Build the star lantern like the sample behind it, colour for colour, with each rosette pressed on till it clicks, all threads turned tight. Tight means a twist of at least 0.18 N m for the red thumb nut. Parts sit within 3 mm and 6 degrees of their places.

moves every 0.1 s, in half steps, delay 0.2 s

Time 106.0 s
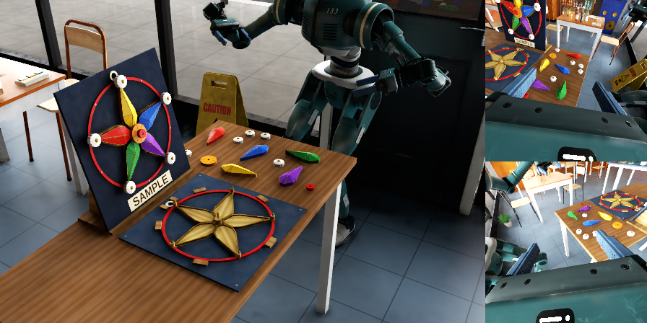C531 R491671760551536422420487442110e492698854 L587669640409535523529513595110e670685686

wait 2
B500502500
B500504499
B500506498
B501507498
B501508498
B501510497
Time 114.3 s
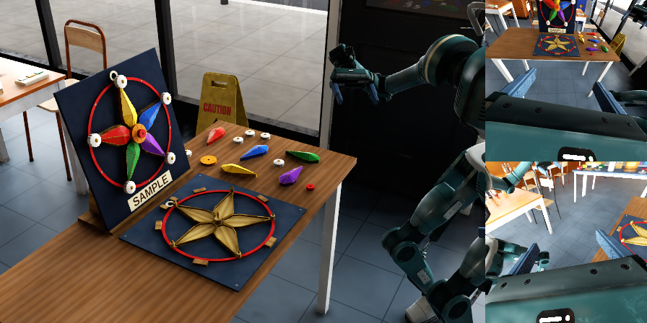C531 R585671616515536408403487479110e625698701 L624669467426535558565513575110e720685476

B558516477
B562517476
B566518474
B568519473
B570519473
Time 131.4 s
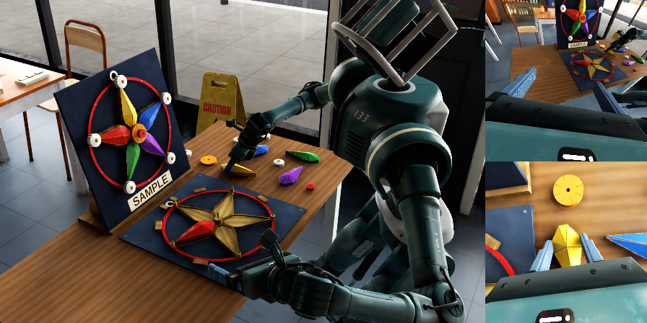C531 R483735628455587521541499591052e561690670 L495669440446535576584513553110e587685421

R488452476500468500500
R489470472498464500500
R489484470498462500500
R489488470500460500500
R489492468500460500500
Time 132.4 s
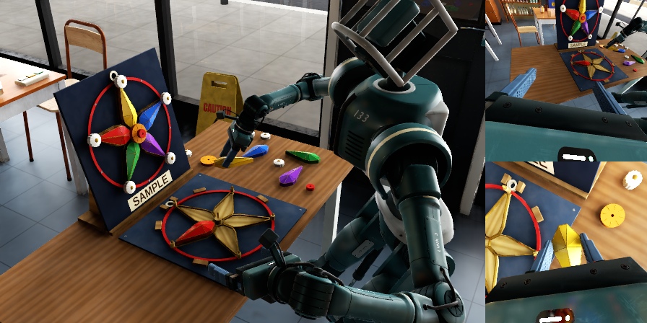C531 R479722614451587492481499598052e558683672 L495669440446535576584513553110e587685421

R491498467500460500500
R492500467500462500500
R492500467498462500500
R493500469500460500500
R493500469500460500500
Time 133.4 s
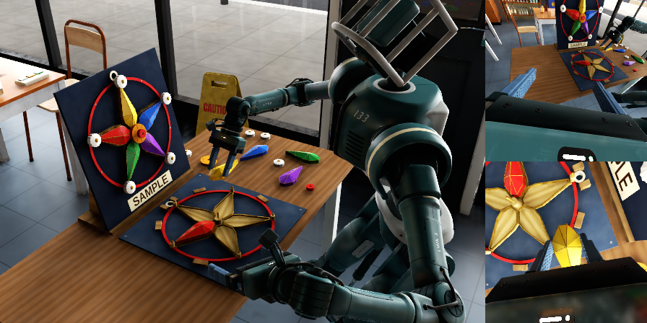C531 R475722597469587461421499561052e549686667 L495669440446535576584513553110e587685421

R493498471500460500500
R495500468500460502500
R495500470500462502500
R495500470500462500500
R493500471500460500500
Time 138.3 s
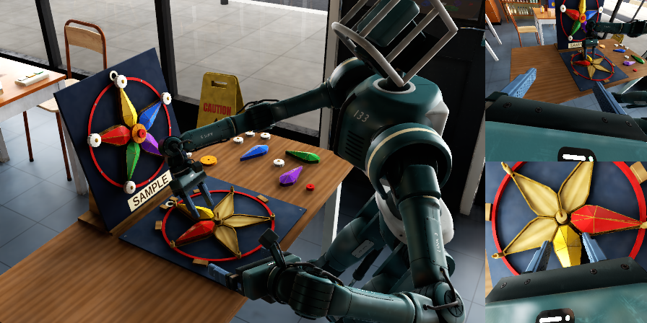C531 R466731560542586472448497415061e510681611 L495669440446535576584513553110e587685421

R530442567e512480590
R538462586e522476606
R543478591e530474606
R542488587e535482592
R539490579
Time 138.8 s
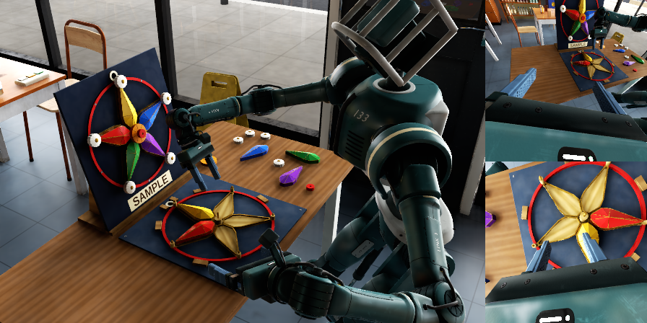C531 R474716578541587472448497415061e514674635 L495669440446535576584513553110e587685421

R528492559
R517496537
R508498519
hold
hold
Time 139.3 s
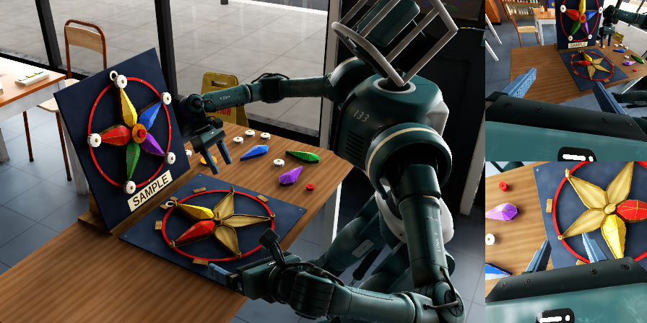C531 R480714591541587472448497415061e520673647 L495669440446535576584513553110e587685421

hold
B498502498
B495507494
B490515488
B485523481
B481529476
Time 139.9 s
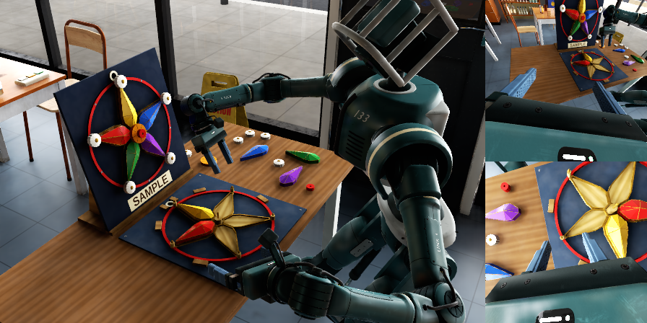C531 R482714592541586471447497415061e522673647 L495669440446535577584513553110e587685420

B479532473
B479533472
B480532472
B481530475
B484525479
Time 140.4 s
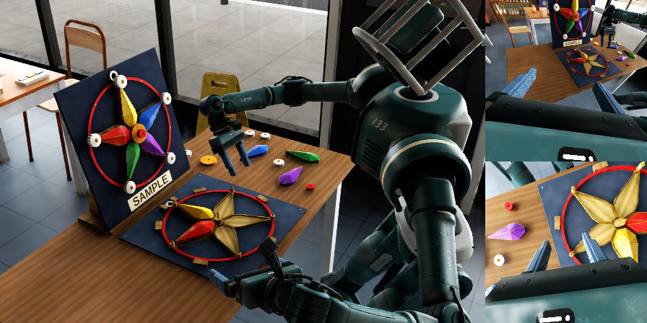C531 R496714587539586468440497420061e541673639 L496669434453535581588513545110e586685407

B488518485
B494509492
hold
hold
hold
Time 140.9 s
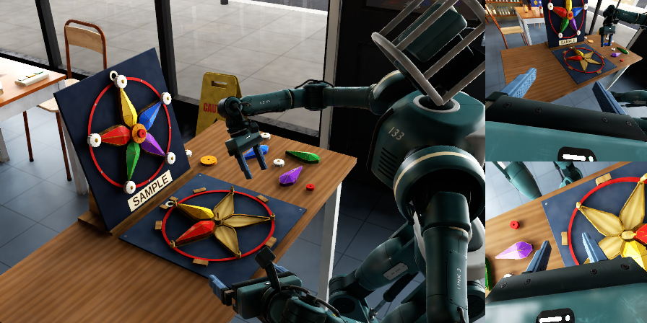C531 R507714582536587466435497424061e555673632 L497669430459535584591513539110e585685397

hold
hold
R502502516500502500500
R506504534500506500500
R507506550500518500500
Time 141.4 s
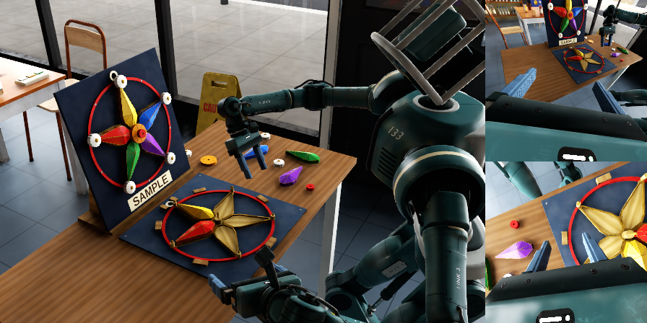C531 R507714583537586466435497424061e555673632 L496669431459535584591513539110e584685397

R507506558500528500508
R505506560500536500500
R507506556500538500500
R506506554502538500500
R504506554502538498500
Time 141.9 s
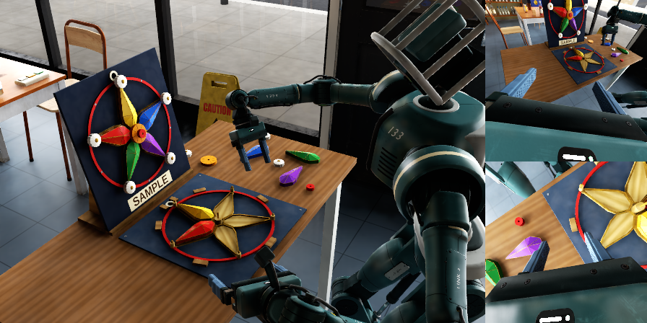C531 R508715597528586458420497440069e563672640 L496669430459535584591513539110e584685397

R505506556500540498500
R505506556500540500500
R505506556502538500500
R505506556502538500500
R505506556500538500500
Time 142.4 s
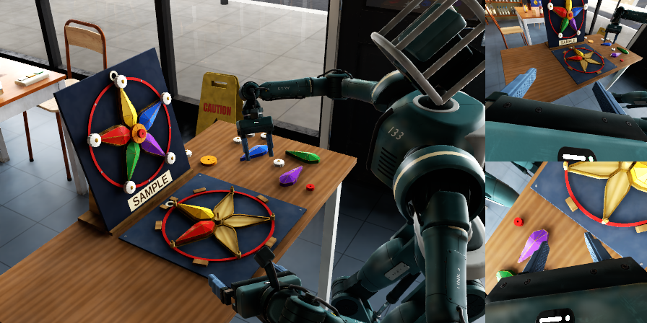C531 R509717611512587451404498472069e576671648 L496669431459535584591513539110e584685397

R505506556500538500500
R505506556500538500500
R505506556500538500500
R505506556500540500500
R503506559500540500500
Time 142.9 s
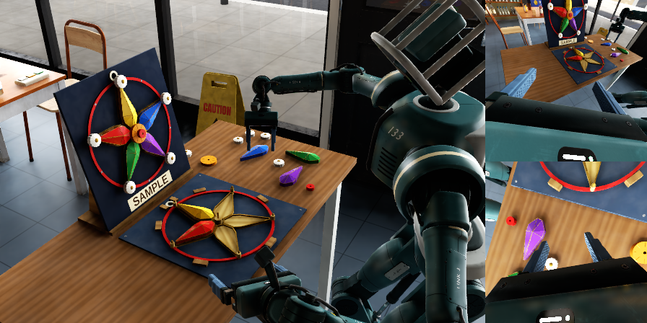C531 R510718626495586450400499507069e587668653 L496669430459535584591513539110e584685397

R505506558500538498500
R505506558502538498500
R505506558502538500500
R505506560500538500500
R505506560500538500500
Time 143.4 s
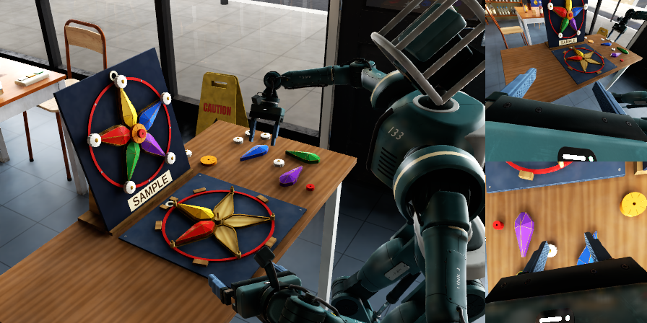C531 R512720641479587455409500541069e596664656 L496669430459535584591513539110e584685397

R504510561500538500500
R504518563500538500500
R502528563500534500500
R497534542500522500500
R493536514500510500500
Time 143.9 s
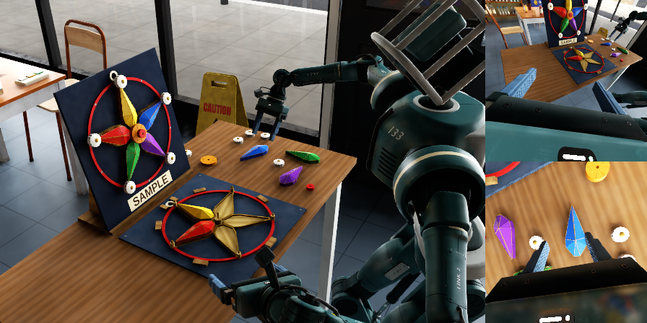C531 R512723657465586464428500570069e602661657 L496669430459535584591513539110e584685397

R494526499
R498514498
hold
hold
R500500498
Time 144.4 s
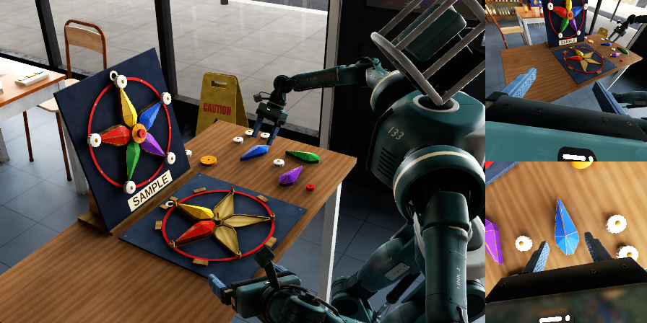C531 R511729661462586467434500575069e601663657 L496669430459535584591513539110e584685397

hold
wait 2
R495506497
R492512494
R490524490
R490532490500500500493
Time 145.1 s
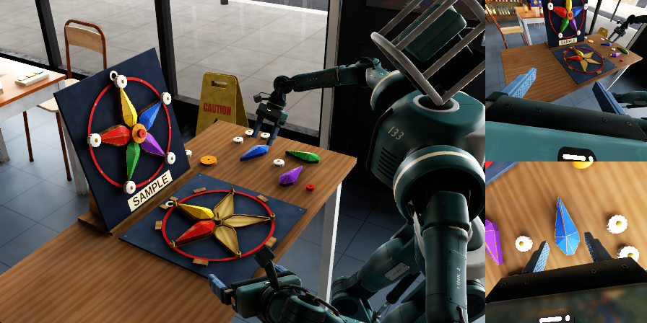C531 R511730660462586467434500575069e601663656 L496669430459535584591513539110e584685397

R492530494
R497522497
R500512500
R500506500
R498502500
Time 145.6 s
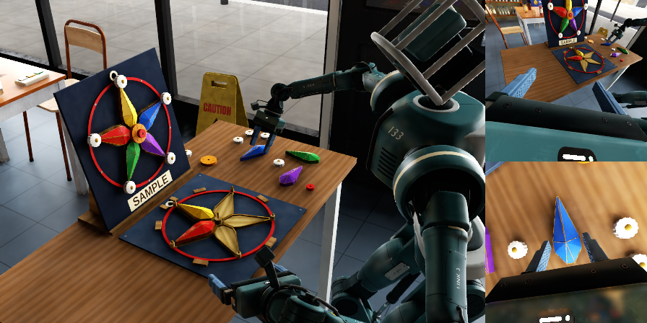C531 R509736658463586466433500575062e598667656 L496669431459535584591513539110e584685397

hold
R500500500500500500486
R500500500
hold
hold
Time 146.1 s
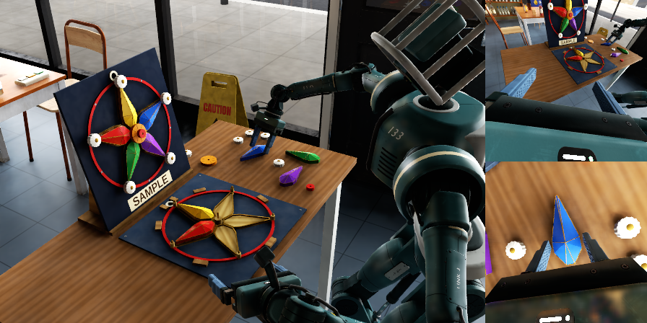C531 R509737658463586466433500575060e598667655 L496669430459535584591513539110e584685397

hold
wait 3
R500484500
R498464498
R489438486500508500500
R479428472500518500500
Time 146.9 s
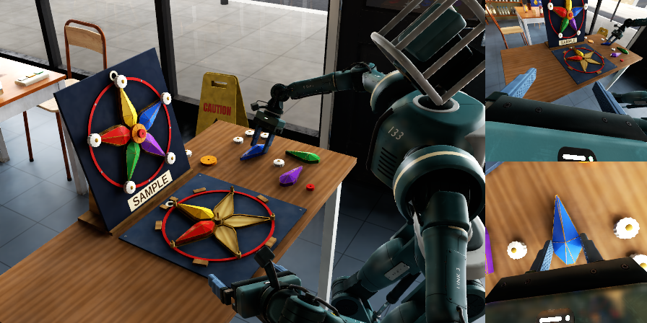C531 R509735658463586466434500575052e598667656 L496669431459535584591513539110e584685397

R469442464500528500500
R466468459500536500500
R464488457498540500500
R466496459498540502500
R466500459500540500500
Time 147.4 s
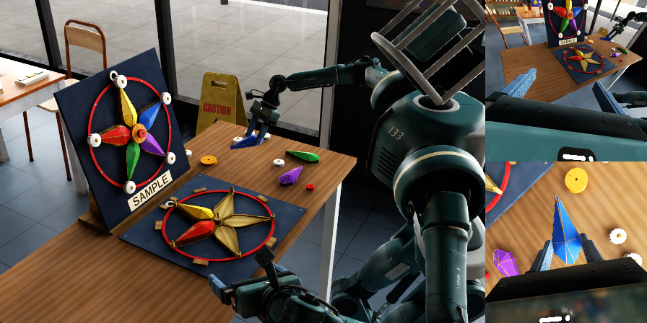C531 R502722650456587476452500588052e600662657 L496669431459535584591513539110e585685397

R466500459500540500500
R466498460500540500500e470506495
R468500460500540500500e468508493
R468498460500540500500
R468502460500540500500
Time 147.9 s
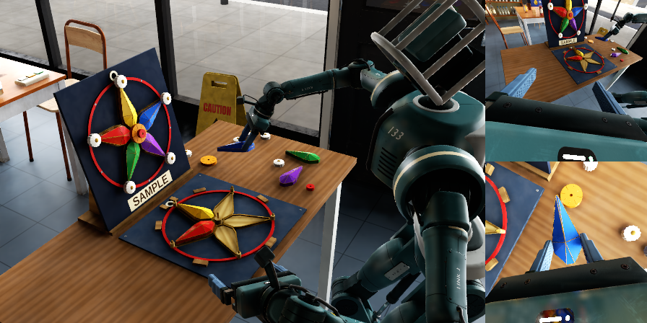C531 R493722640450586493486500599052e595664656 L496669431459535584591513539110e584685397

R468502460500540500500
R468500460498540500500
R470498460498540500500
R470500460500540500500
R472502459500540500500
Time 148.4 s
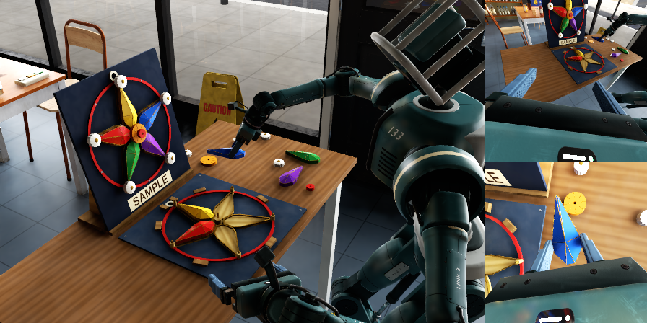C531 R485722629451586510521501598052e584670651 L496669430459535584591513539110e584685397

R472500459500540500500
R472500459500540500500
R474500457500540500500
R475500454500540500500
R477498454500540500500
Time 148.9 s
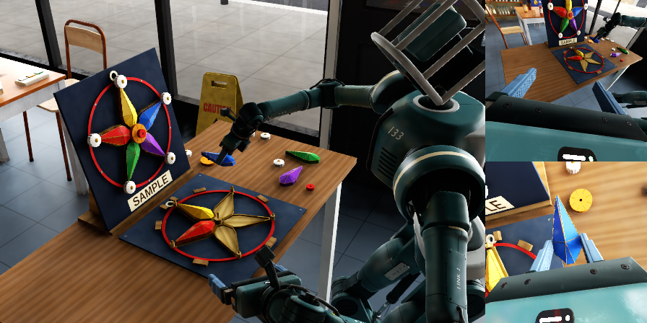C531 R478722618458586527555501584052e568676642 L496669431459535584591513539110e584685397

R479500453500540500500
R482500455500538500500
R485500452500538500500
R487500450500540500500e449492436
R490500449500540500500e449476440
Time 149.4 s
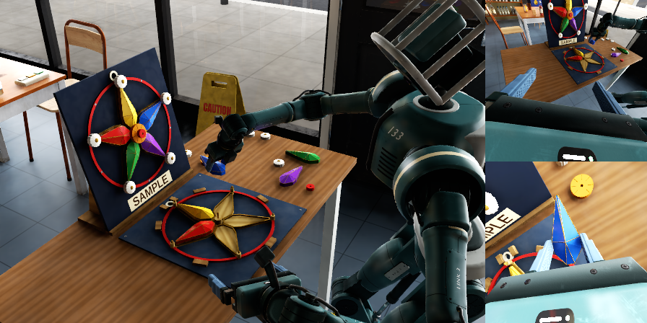C531 R473722606470587540581501559052e553679627 L496669430459535584591513540110e584685397

R492500448500538500500e454468443
R499500449500538500500e458470442
R503500448500540500500e465480438
R508500447500540500500e472486439
R514500445500538500500e477486444
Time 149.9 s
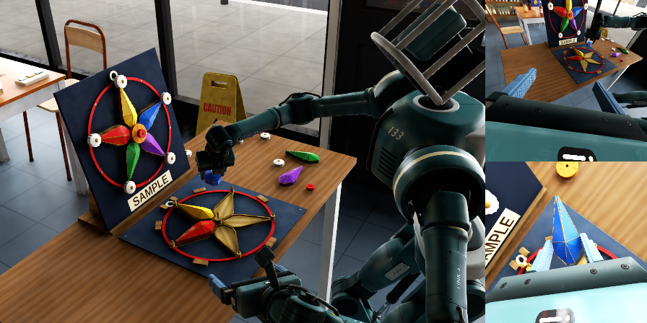C531 R471722593486587548596501527052e541674611 L496669431459535584591513540110e585685397

R521498448500538500500e482490449
R527500447498540500500e485494452
R531504438498540500500e487494450
R534510433500534500500
R526520445500522500500
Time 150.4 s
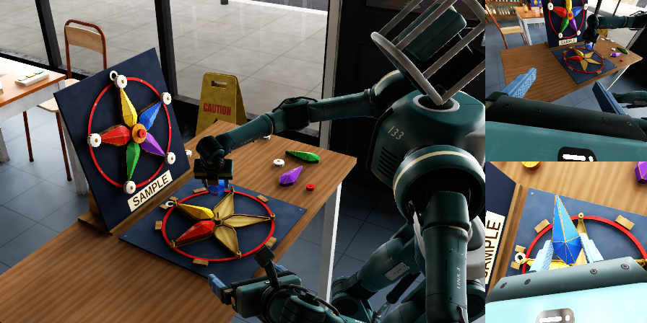C531 R476722579504587549600501491052e535671597 L496669431459535584591513539110e584685397

R517528465500510500500
R505522487500504500500
R501514496
R500506500
hold
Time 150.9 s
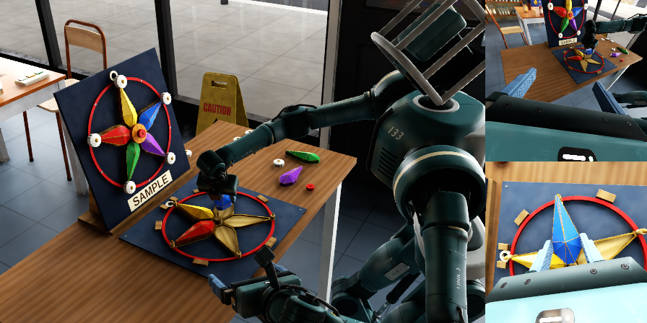C531 R481727569511587548597501476052e534673588 L496669430459535584591513539110e584685397

R500500500
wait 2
R500504500
R500508500
R500516502
R498522502500500498500
